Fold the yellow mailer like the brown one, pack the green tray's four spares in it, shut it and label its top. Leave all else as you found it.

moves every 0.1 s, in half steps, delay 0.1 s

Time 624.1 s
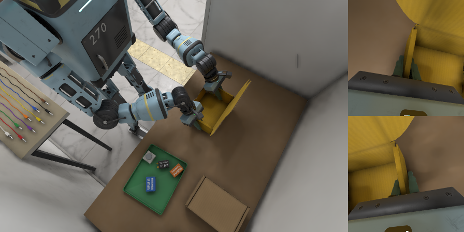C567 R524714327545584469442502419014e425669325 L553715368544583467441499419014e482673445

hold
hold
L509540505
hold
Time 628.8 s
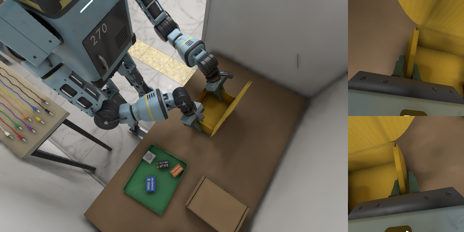C567 R525714326545584468441501419014e425669325 L555715367544583466440499420015e483673445

hold
hold
hold
hold
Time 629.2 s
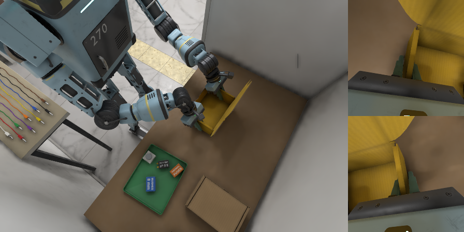C567 R524715326544584469441501419014e425669325 L555715367544583467440499420015e483673445

hold
hold
hold
hold
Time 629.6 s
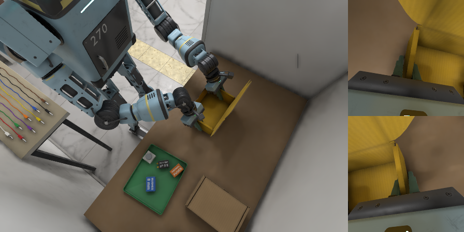C567 R524715326544584469441501419014e425669325 L555715367544583467440499420015e483673445

hold
hold
R491538495 L502538512
R491540495 L502540512
R491542495
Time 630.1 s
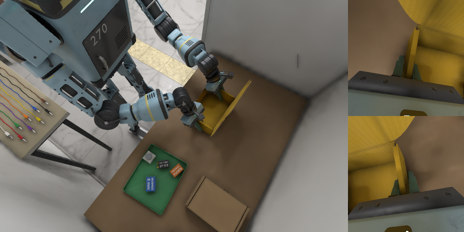C567 R524715326545584468441501419014e425669325 L555715367544583467440500420015e483673445

hold
hold
R493540495493502495500
hold
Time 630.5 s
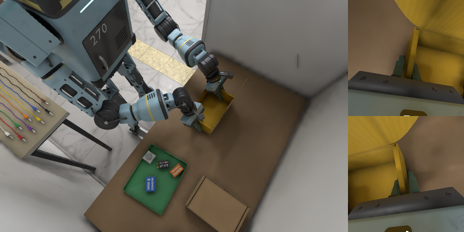C567 R524715326544584469441501419014e426669326 L555715367544584467440500420015e483673445

hold
hold
R491526495 L500524512
R484512496 L494510513
R466510497e460516484 L476508514
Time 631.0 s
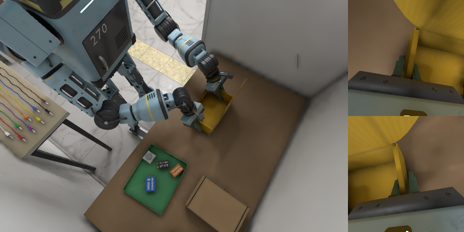C567 R524714326544585469441501419015e425670325 L554715368544584467440500420015e482674446

R448512498 L457510514
R439514499 L448512512
R441516499 L449514514
R462518498 L470514512
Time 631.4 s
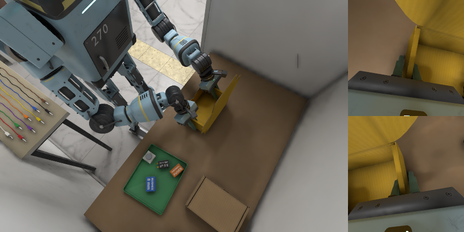C567 R515713327545583467441500420015e415674322 L545714369546582466440500420015e475679450

R481520495 L490516511
R491520495
hold
R493518495498500500509
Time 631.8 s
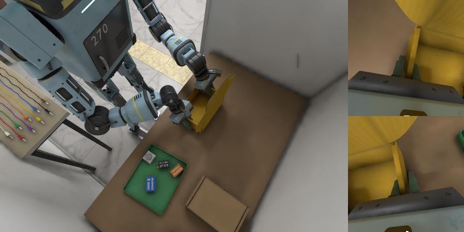C567 R512713327546582467441501420015e414674321 L542714369546582466440500420015e474679450

R499510494 L501516506
R507496497 L501514504500500500503
R512464498 L501512504
R510428498500498500513 L499510504
